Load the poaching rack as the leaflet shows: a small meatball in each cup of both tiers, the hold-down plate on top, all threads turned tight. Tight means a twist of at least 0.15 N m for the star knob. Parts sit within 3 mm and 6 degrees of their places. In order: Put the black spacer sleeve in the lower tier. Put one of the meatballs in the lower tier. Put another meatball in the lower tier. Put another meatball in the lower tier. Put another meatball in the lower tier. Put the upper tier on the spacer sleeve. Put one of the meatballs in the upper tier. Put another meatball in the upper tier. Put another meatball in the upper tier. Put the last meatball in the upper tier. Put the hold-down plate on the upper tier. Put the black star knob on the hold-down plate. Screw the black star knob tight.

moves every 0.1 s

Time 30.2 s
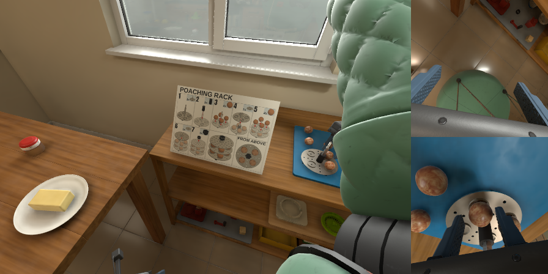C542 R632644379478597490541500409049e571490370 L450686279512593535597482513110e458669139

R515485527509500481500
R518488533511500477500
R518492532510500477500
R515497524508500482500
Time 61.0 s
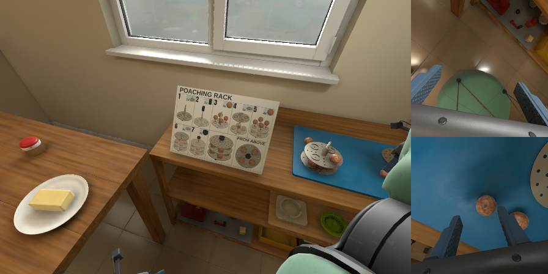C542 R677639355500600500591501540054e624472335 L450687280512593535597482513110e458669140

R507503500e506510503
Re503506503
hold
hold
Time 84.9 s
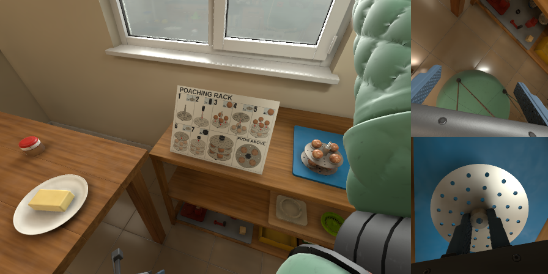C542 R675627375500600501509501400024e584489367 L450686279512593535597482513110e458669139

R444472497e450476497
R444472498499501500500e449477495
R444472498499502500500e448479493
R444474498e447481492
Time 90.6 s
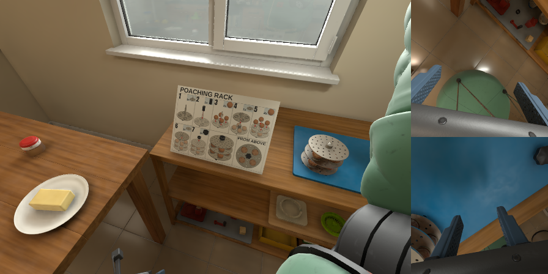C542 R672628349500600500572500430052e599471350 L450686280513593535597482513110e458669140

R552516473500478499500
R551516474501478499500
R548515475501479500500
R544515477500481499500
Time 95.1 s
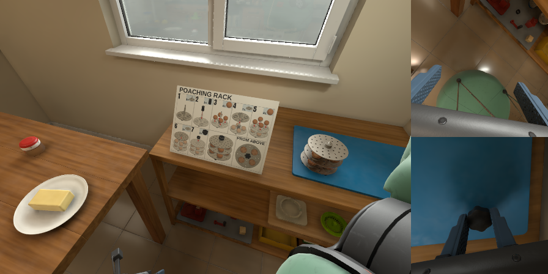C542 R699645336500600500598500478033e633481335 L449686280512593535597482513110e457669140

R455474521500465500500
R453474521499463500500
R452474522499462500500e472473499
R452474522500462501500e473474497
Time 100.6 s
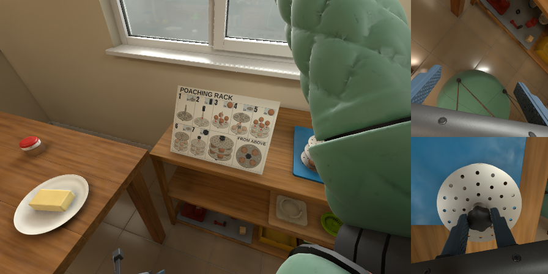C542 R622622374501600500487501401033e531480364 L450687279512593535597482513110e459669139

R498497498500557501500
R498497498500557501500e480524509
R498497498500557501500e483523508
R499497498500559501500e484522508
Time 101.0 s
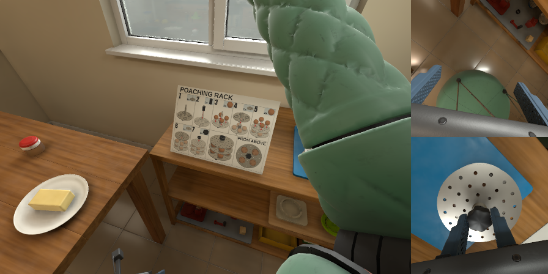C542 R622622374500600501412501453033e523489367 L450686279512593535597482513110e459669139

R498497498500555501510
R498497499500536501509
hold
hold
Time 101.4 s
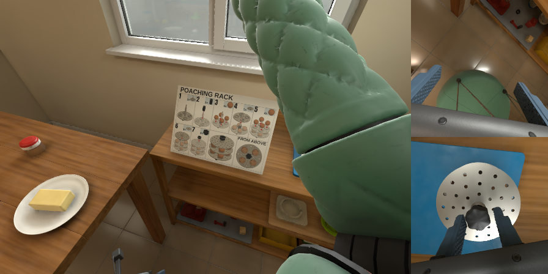C542 R621622374500600501400500504042e519494369 L450686279512593535597482513110e459669139

R501499498499496500500e503499500
R501499498499477500500
R500498498500456500500
R499498498501446500500e513484496
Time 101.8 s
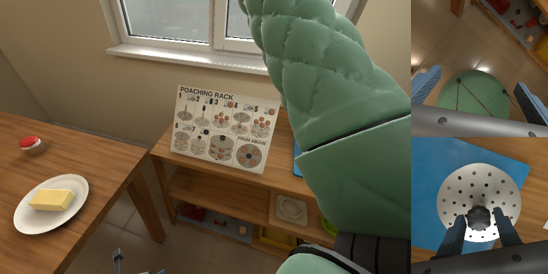C542 R622622374500600500404500472042e522491368 L451686279512593535597482513110e459669140

R499498499500443500500
R500498499500442500500e517482494
R500498499500441500500
R500498498500441500500e521478491
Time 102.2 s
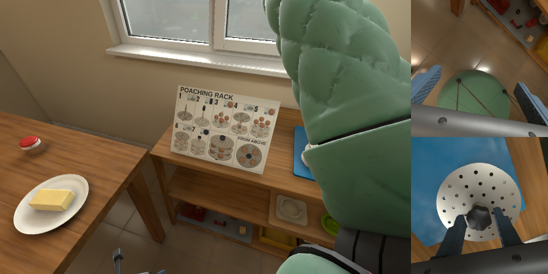C542 R622622374500600500447500415042e529482365 L451686279512593535597482513110e459669140

R499498498500440499500
R499498499501440500500
R499498499501440500500e531476488
R500498499500440500500
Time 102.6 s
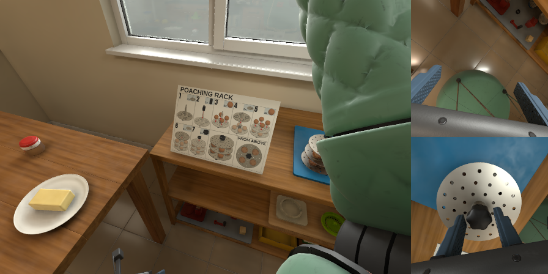C542 R622622374500600500541500409042e541471360 L451686279512593535597482513110e459669140

R500498498500440500500e537476485
R499499499500440500500
R499498498501441500500
R499498499501441500500
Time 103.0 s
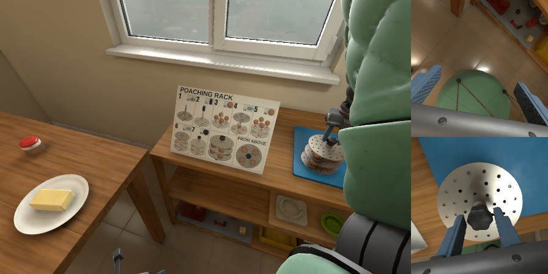C542 R621622374500600500593500463042e557461352 L450686280512593535597482513110e459669140

R500498499500441500500
R500498499500440500500
R499498499500441500500
R499498499500440500500
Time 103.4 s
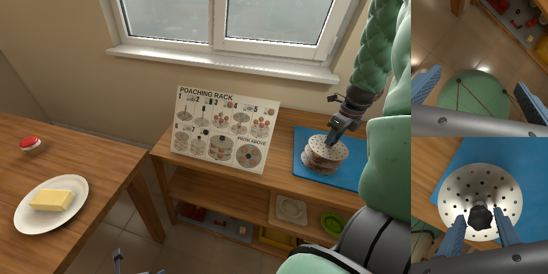C542 R621622374500600500582500558042e575454343 L450686280512593535597482513110e459669140

R500499498501441500500
R499499498501442500500
R499498498500441500500
R500498499500441500500e526501489
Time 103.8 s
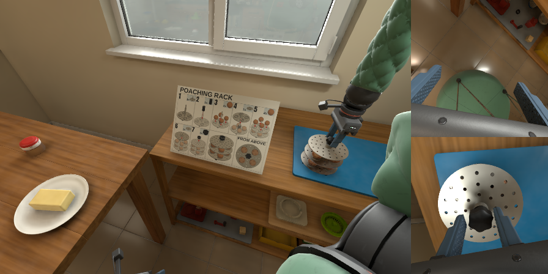C542 R621622374500600500509500600042e591451335 L450686280512593535597482513110e458669140

R499498500500443500460
R499498499500462500460
R500498498500484500460
R500498498500497500465
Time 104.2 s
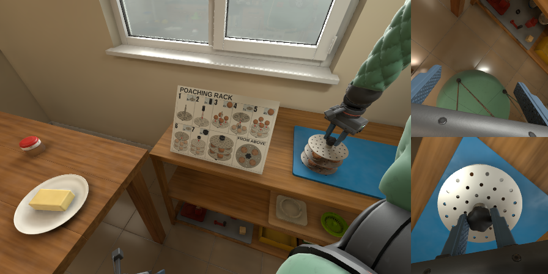C542 R621622374499600500453500588033e598451330 L450686280512593535597482513110e458669140

hold
hold
hold
hold
hold
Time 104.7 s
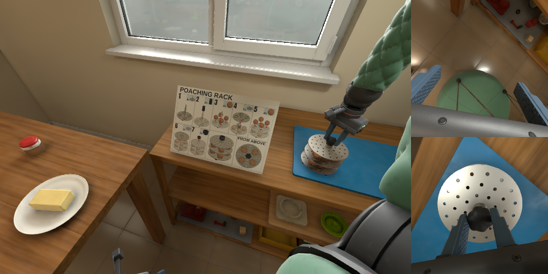C542 R621622374499600500453500588033e598451330 L450686280512593535597482513110e458669140

R500498499500524499500
R500498499500549500500
R499498499500560500500
R500498498500560499500
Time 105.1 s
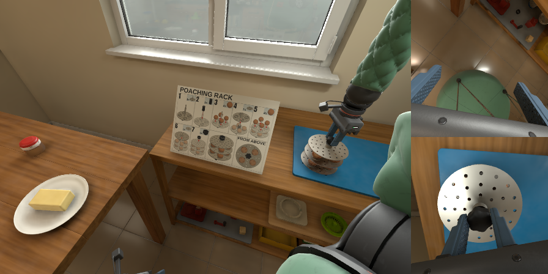C542 R621622374499600500518500598033e591451334 L450686280512593535597482513110e458669140

R500498498500560499500e463508523
R500498498500560500500
R499498497499560500500
R500498497499561500500e454515527
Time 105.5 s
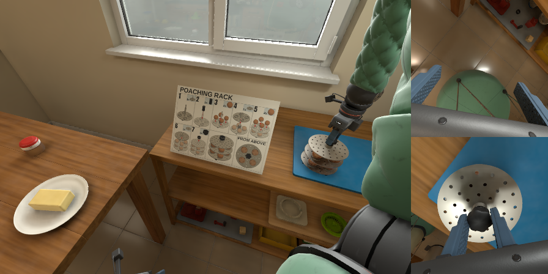C542 R621622374500600501587500549033e577453342 L450686279512593535597482513110e458669140

R499498497499559500500
R499498497499559500500
R499498497499559500500
R499498497499559500500
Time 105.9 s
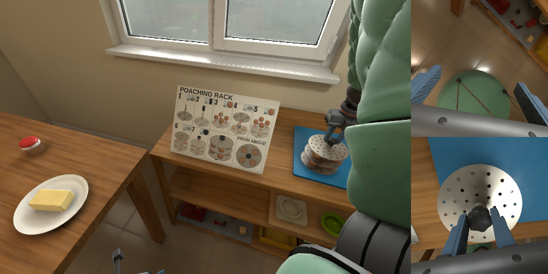C542 R621622374500600501597500476033e559460351 L450686279512593535597482513110e458669139

R499498497499560500500
R499498497500561500500
R499498497500559500500
R499498498500560501500e464533519
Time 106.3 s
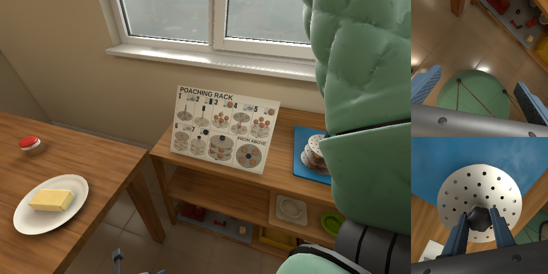C542 R622622374500600501535501406033e540471360 L450686279512593535597482513110e459669139

R499498498499559501500e469532517
R499498498499560501500
R499498498500559500500e475527512
R499498499500557500500
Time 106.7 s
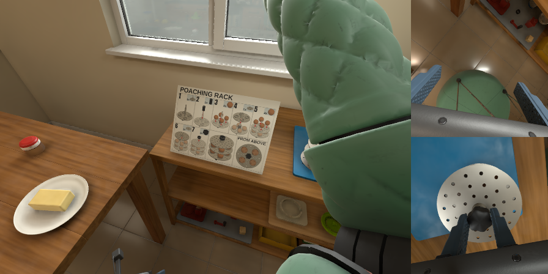C542 R622622373500600501450501413033e529482365 L450686279512593535597482513110e459669139

R499498499500557500500
R499497499500556500500e482523508
R499497499500556500500
R499497499500556501510e487519506
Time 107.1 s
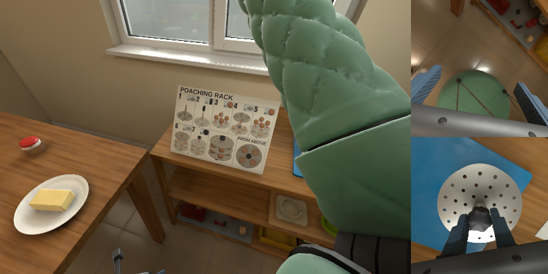C542 R622622373500600500402500478033e521491368 L450686279512593535597482513110e459669140

R499497500500541501500
R500497500500517500500
R500498499500504500500
R500499498500500500500
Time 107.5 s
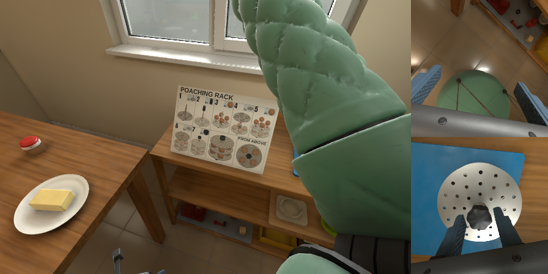C542 R622622374500600500400500504043e519495369 L451686279512593535597482513110e459669140

R500499498500483500500
R500499498500461500500e510490498
R499498499500447500500
R499498499500443500500e514482495
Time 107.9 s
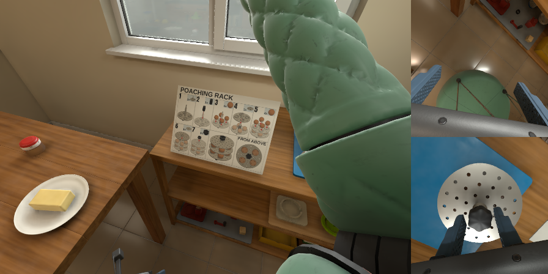C542 R622622374500600500414500449043e522491368 L451687279512593535597482513110e459669140

R499498499500444500500
R500498498500443500500
R500498499500442500500e519482493
R499498499501442500500
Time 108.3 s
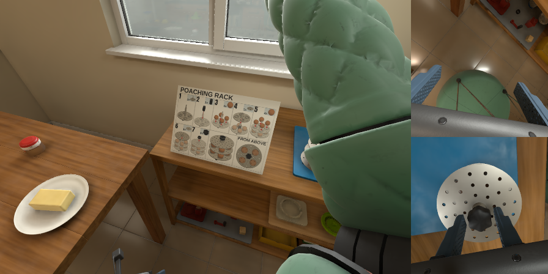C542 R622622374500600500470500405043e530482365 L451687279512593535597482513110e459669140

R500498498501441500500e525477490
R500498498500441500500e526477489
R499498499500440499500
R499498499500440500500
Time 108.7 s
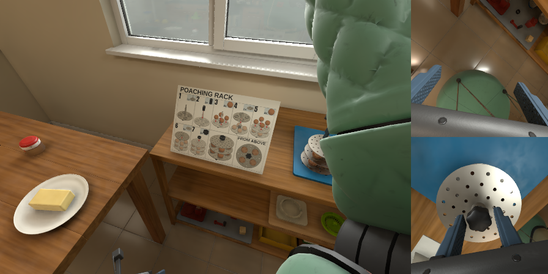C542 R621622374500600500562500421043e541471360 L450686280512593535597482513110e459669140

R499498499500440500500
R500498499501440500500e543476482
R500498499501440500500
R500498498500441500500
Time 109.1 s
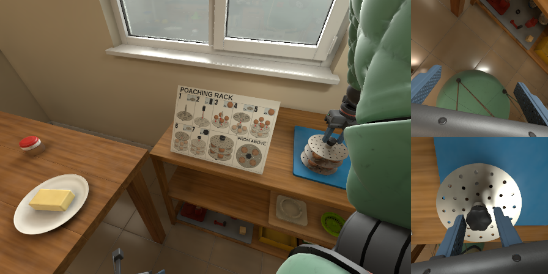C542 R622622374500600500600500498043e558460352 L450686280512593535597482513110e459669140

R499498499500441500500
R499498499500442500500
R499498499500440500500
R499499499500441500500
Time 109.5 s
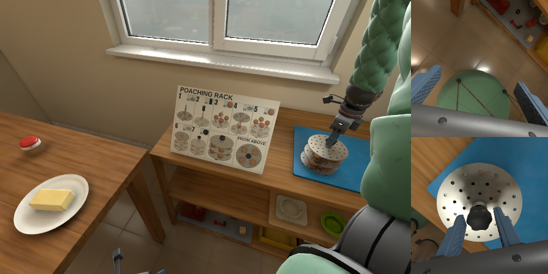C542 R621622374500600500565500576043e576453343 L450686280512593535597482513110e459669140

R500499498501441500500
R500498498500442500500
R499498498500442500500e529499488
R499498499500440500500
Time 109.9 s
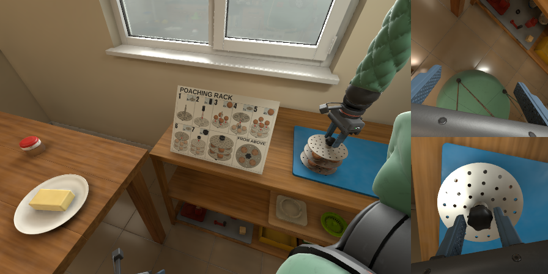C542 R621622374500600500495500600043e590451335 L450686280512593535597482513110e458669140

R499498499500452500460
R500499499500475500460
R500498499500494500460
hold
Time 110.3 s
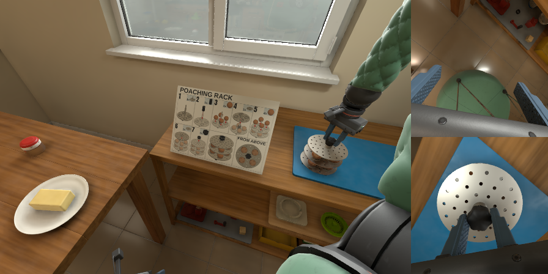C542 R621623374500600500453500588033e597451331 L450687280512593535597482513110e458669140

hold
hold
hold
hold
R500498498500524500500
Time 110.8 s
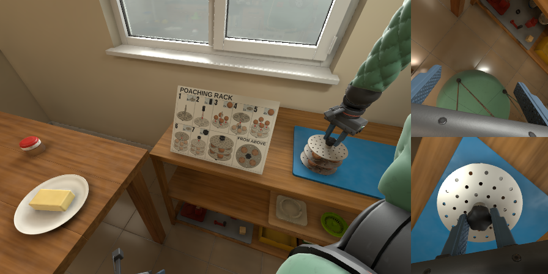C542 R621623374500600500456500590033e597451331 L450687280512593535597482513110e458669140

R500498498500548500500e474504517
R500498498500560500500
R499498499500560499500
R500498498500561499500
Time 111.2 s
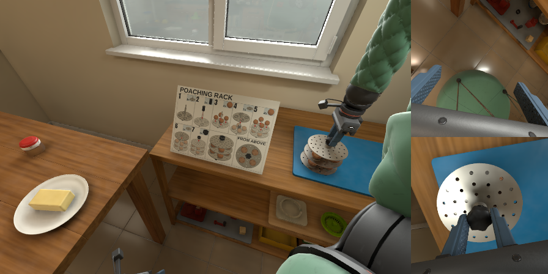C542 R621623374500600500538500593033e586452337 L450686280512593535597482513110e458669140

R500498498500560500500e460511524
R500498498500561500500
R500498499499560500500
R500498499499559500500
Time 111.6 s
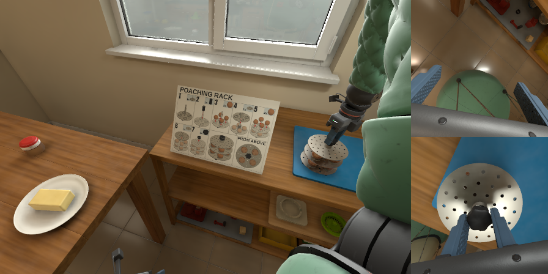C542 R621622374499600501596501529033e570455345 L450686280512593535597482513110e458669140

R500498499499560499500
R500498499499559499500
R500498499500560500500
R500498499500560499500
